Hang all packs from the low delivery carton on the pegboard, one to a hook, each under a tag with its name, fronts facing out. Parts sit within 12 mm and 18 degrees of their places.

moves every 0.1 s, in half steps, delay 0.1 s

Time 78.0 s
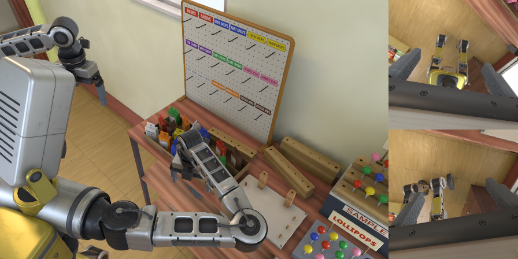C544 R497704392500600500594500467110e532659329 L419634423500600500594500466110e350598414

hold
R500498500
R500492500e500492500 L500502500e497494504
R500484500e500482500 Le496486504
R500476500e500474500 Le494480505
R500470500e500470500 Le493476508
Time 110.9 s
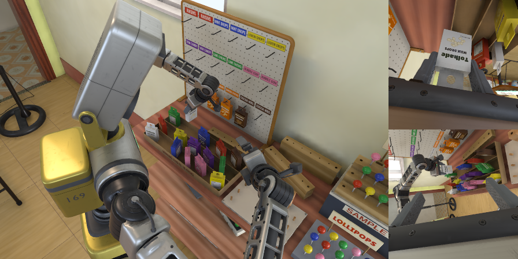C544 R539659386489547588544581462110e517644273 L494708502470585543418500443054e447634501

L472504592503588501500e388494522
L476510590503588501500e380506515
L477514588503588501500e373524505
L478514589504588500500
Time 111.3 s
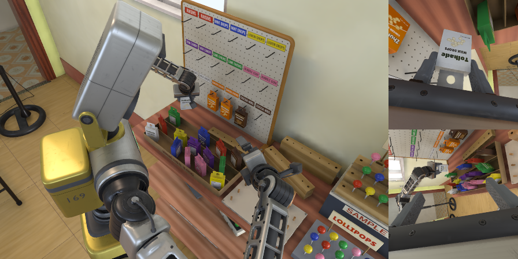C544 R539658386489547588544581462110e517644273 L489709519498585553400500496054e429635505

L478516587504586500500
L486512583504580498500
L489512577502574499500
L496506569502554499500
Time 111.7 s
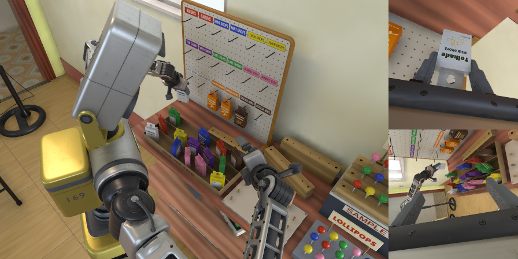C544 R539658386489547588544581462110e517644273 L485712539533583544419500559054e402640501

L507498559502530499500
L509494536502514499500
L504496513
hold
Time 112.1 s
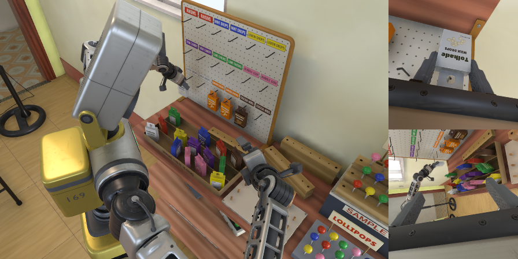C544 R539659386489547588544581462110e517644273 L486712548540583540429500570054e402640502

hold
L509506509
L518510518
L524512521
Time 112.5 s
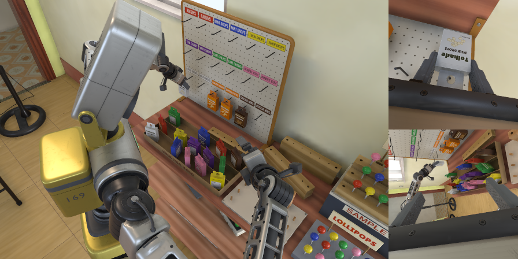C544 R539658386489547588544581462110e517644273 L487713549539583540429500570054e403640502

L525512523
L523512524
L520510521
L513506512
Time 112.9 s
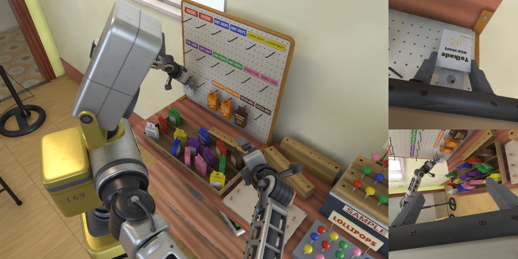C544 R539659386489547588544581462110e517644273 L492715554539583540429500570054e411639504

hold
hold
L500498500
L500498500500500500512
hold
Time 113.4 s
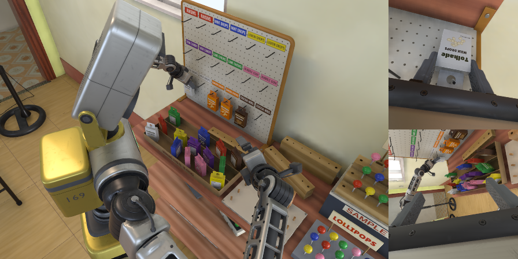C544 R539658386489547588544581462110e517644273 L494716555539583540429500570054e413639504

L500500500
hold
hold
hold
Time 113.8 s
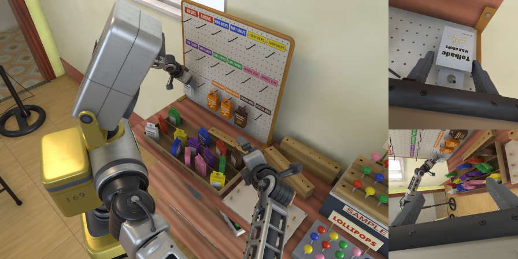C544 R539659386489547588544581462110e517644273 L494716555539583540429500570066e413639504

hold
L481500480
L462500459497498504500
L447502439480498519500
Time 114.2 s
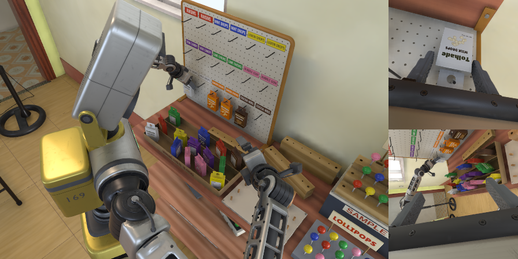C544 R539659386489547588544581462110e517644273 L491716552539583540429500570066e408640503

L445506422461498538500
L450506404444498553500
L456502390435498562500
L463496386431500563500
